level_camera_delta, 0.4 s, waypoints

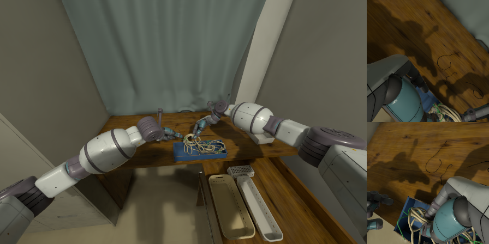R 71 533 584, -52 52 -68, -37 58 72, 0, tips 22 46 154, 27 64 155, 9 56 79. L -44 504 552, 77 55 32, 63 -59 -51, 31, tips 21 -22 153, 22 -94 154, 9 -55 93. Base. Head 0 36. Camera 750, 0 58 81, 100 0 0

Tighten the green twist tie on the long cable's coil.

R500500500t501516494i502485494m500500500 L508500496478481502499t500500500i500501500m500500500 B500500500
